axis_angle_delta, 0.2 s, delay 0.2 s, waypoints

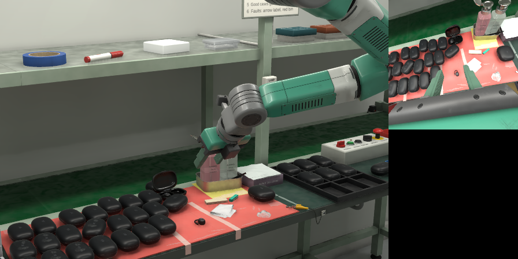R 328 -35 179, 67 1 -75, 1 -100 0, 48. Camera -801 718 639, 81 -51 -27, -53 -85 0

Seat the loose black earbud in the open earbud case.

position: 0.0 0.0 -3.7
